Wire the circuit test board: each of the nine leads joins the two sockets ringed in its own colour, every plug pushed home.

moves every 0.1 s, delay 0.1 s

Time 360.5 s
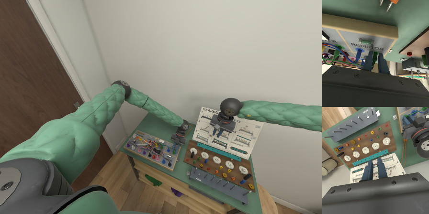C539 R583635347500600501417500556014e678549270 L525697353469578445587500451017e440579383

L506478515501498502500
L505478516507488511500
L503481514512478520500e521480503
L502484512515472524500e526478503
L502485512515471525500e521487501
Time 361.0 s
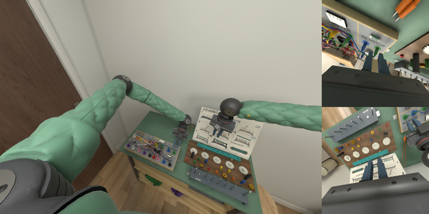C539 R583635347500600501417500556014e678549270 L528687361465578447594528480017e445568384

L502485513515470526500e515499500
L502487513515471525500e515501499
L501490513515472525500e518502499
L503488514515471526500e518505499
L504493512515471525500
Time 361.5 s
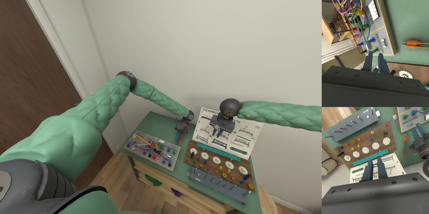C539 R583635347500600501417500556014e678549270 L529682368458574448569563534017e450565384

L506493514515471526500
L507495515515471526500e522514497
L507499513515471525500
L506503512515471525500
L507505512516471526500e525515495
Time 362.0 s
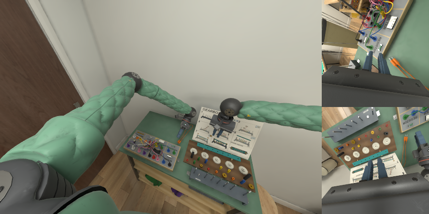C539 R582635347500600501417500556014e678549270 L533679376454568443504566575017e457567384

L508507510515471525500e522523495
L507509509515471525500
L507511507515471525500e523521494
L507512506516471525500e516525493
L506516504515473524500
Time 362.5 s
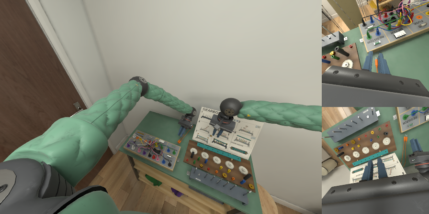C539 R582635347500600501417500556014e677549270 L539686382456562436432523569017e466575381

L505520504512476521500e518530491
L503526502507485512500e514538490
L500527501503495504500e514537489
L499517500
L499505499
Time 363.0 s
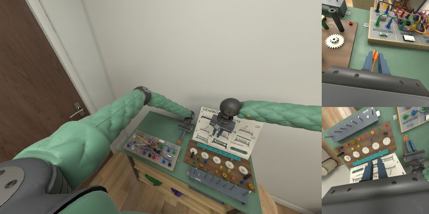C539 R582635347500600501417500556014e678549270 L541698383458561433415499552017e470586378

hold
hold
hold
hold
hold
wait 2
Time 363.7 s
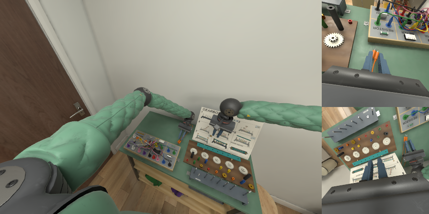C539 R582635347500600501417500556014e678549270 L541699383458562433415500553017e470587378

L498498500
hold
hold
hold
L495502494500501499484
L491505489500502499500
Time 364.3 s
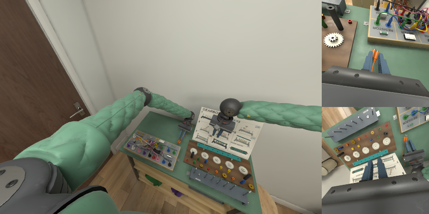C539 R582635347500600501417500556014e678549270 L540698383458562433415500553017e470587378

L492508491
L495508495500501500511
L497505498
L498502499500500500500
hold
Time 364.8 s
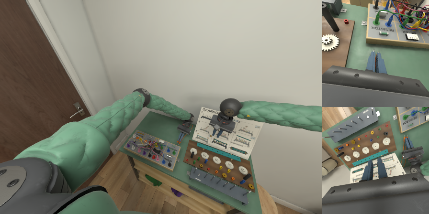C539 R582635347500600501417500556014e678549270 L538702381457562434416500555015e469589378

L498502499500500500512
hold
L498501499
L498496501
L499491504500500499489
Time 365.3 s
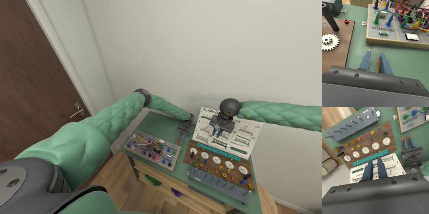C539 R582635347500600501417500556014e677549271 L538702381457561434416500555027e469589378

L501490509e511501497
L502493511
L501496506
hold
L499498500
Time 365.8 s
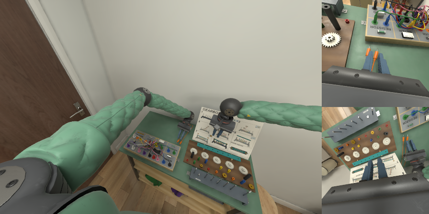C539 R582635347500600501417500556014e678549270 L539699385457561433416501554016e470587378

hold
hold
hold
hold
L494504496501500500503
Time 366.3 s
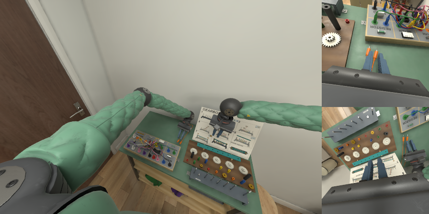C539 R582635347500600501417500556014e678549270 L539699385457561434416501554016e470587378

L491508494501499500500
L491510494
L495509496
L497508498
L498505499
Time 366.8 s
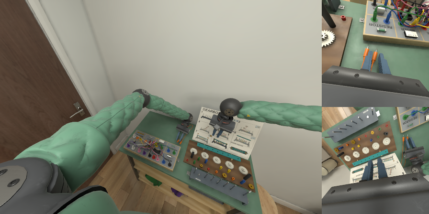C539 R582635347500600501417500556014e678549270 L537704383458562434416500554019e468590378

L499502499
L499501499501500500481
hold
hold
hold
